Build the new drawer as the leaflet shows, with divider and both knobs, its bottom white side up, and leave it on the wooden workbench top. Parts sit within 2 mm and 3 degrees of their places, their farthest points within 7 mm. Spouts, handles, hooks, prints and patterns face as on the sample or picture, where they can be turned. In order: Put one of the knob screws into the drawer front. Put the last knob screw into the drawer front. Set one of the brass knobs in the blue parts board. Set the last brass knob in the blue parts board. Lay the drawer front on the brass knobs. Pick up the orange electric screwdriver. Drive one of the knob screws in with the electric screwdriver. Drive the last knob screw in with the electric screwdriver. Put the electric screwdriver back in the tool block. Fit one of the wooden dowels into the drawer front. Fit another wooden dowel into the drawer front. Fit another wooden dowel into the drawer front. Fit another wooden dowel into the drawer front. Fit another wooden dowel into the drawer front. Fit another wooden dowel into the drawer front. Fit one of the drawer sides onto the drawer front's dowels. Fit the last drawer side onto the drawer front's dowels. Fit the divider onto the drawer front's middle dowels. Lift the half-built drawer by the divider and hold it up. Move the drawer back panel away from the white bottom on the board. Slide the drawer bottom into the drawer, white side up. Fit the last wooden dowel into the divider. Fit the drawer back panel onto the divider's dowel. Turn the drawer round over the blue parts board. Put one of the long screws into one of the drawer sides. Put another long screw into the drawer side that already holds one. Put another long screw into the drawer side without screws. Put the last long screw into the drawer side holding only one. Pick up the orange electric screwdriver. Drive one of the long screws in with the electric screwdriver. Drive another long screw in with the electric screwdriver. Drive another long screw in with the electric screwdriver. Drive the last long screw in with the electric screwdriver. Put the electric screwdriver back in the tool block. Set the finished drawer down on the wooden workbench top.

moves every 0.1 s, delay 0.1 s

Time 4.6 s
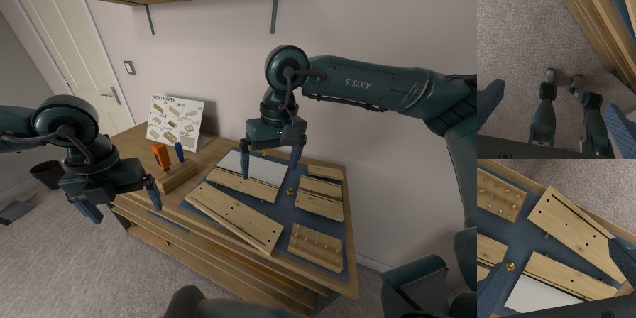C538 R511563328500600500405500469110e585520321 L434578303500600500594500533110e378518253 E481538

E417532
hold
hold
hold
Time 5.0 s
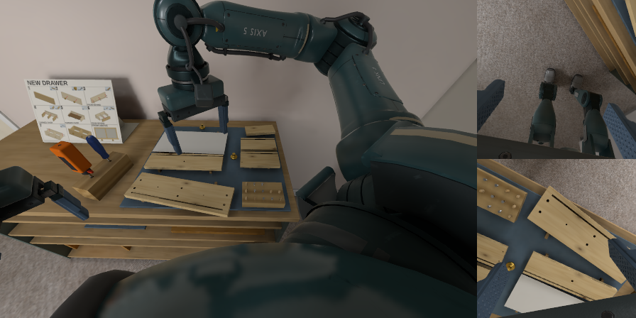C546 R477560328500600500421500438110e549518346 L413575278500600500577500563110e378516212 E461546

hold
hold
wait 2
R502503501500503500460 L500500501501497499460
R504506502501507500460 L500500502502494497460
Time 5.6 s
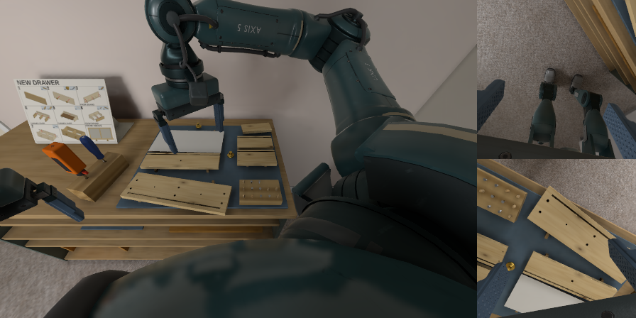C546 R476560328500600500422500437110e548518347 L413575277500600500576500565110e378516210 E460546

R507510503501512499460 L501501503504490495460
R509512504501516499460 L501501503506486494460
R510514505502518499460 L501501504506484494460
R511515505502519499460 L501501504506484494461
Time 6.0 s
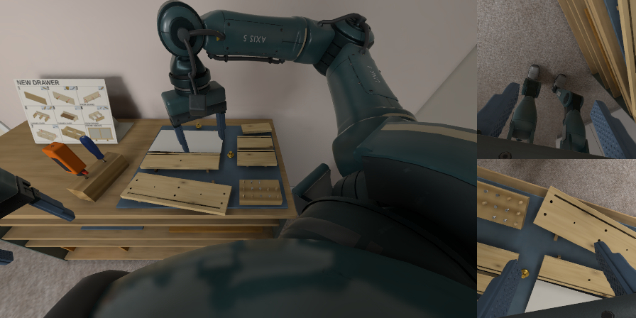C546 R480565329501600502411502454077e551519347 L413575278507600507564490576075e377517207 E460546

R511515506502520500460 L500501505507484493500
R511515506501519500460 L500501505507483493500
R511515505501519499465 L500501505507483493500
R511515505502519499500 L500501505507484493500
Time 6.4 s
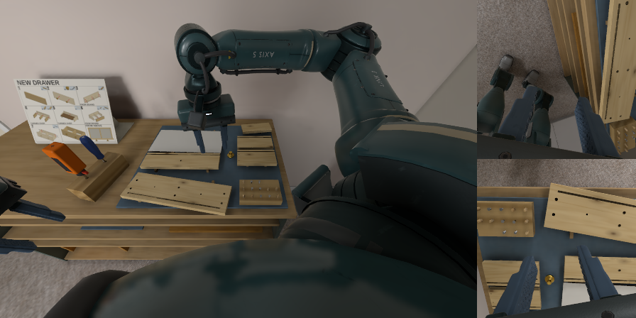C546 R484572331503600503402503482041e555522347 L413576281513597520541477588041e376520201 E460546

R511515505502519499500e509502498 L500501505506484493500
R511515505502519499500 L500501505505484493500e500502489
R511515505502519499500 L500501505505484492500
R511515505501519499500 L500501505505484491500
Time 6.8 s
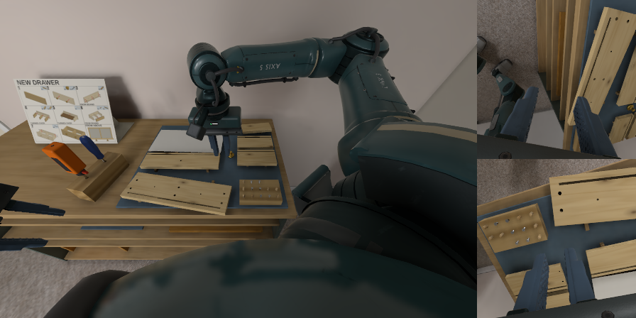C546 R489578334506600505401505511019e559524346 L413576283517593532516466593041e376523196 E460546

R511515505501519499500 L500501504505485491500
R511515505502519499500 L500501504504485491500
R511515505502520499500 L500501505504485490500
R511515505502520500500 L501501505504486490500
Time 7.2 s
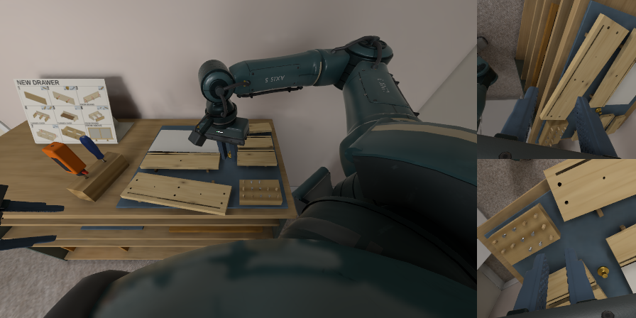C546 R494585336509599506408506539019e563527346 L413577285521588542489459591041e376525191 E460546

R511516505502519499500 L501502505503486489500
R511515505502519499500 L501502505503486489500
R511515505501519499500 L500502505503487488500
R511515504501519499500 L501502504503487487500
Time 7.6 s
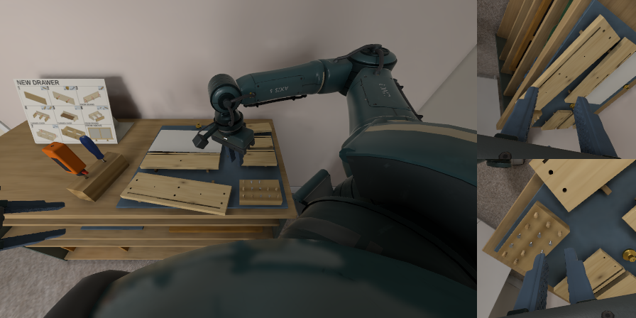C546 R499592338511599505424505564019e567530345 L414577287525582552464459583041e376528187 E460546

R511515504502519499500 L501501504503487487500
R511515505502519500500 L501501505502488487500
R511515505502519500500e507502497 L501502505502489486500
R511515505501519499500 L501502505502489485500
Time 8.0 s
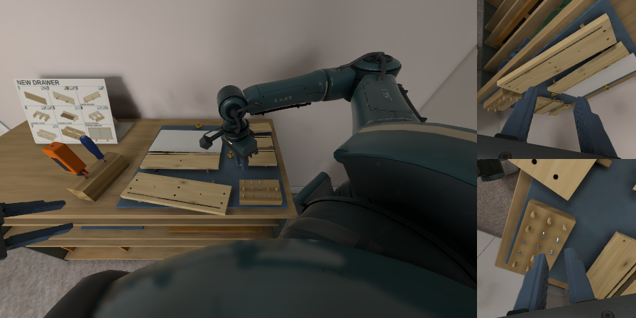C546 R504598340513599504445504584019e570533344 L414578289531574560441465573041e376531184 E460546

R510515504502519499500 L501502505502489485500
R511516504502519499500 L502503505502489485500
R511515505502519499500 L502502506501489484500
R511515505501519499500 L502503506501490484500
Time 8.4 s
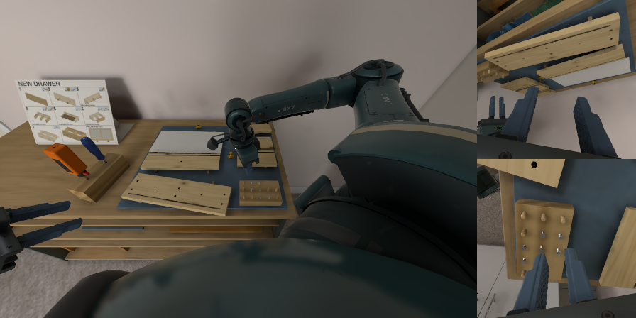C546 R509606342516599502471502596019e573536342 L415580291536565567423479561041e376535182 E460546

R510514505501518500500 L502503506501490484500
R509514504502517500500 L503504506501490484500
R507516502501512499500 L503505506500490484500
R504517501500507499500 L503506506500490484500
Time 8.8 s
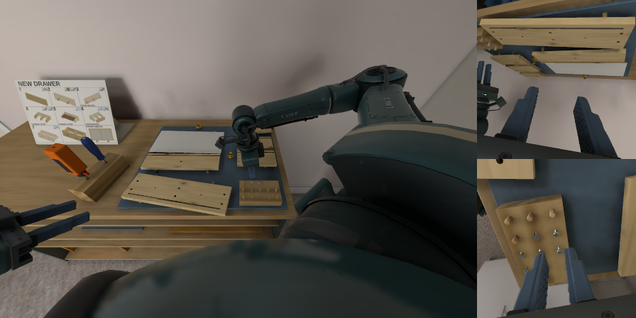C546 R513613344517599500497500600019e576538341 L416582294540555573412499548041e376538181 E460546

R501511501 L504506507500490484500
L504506508500490484500
L504507508500491484500
L505509507500491484500
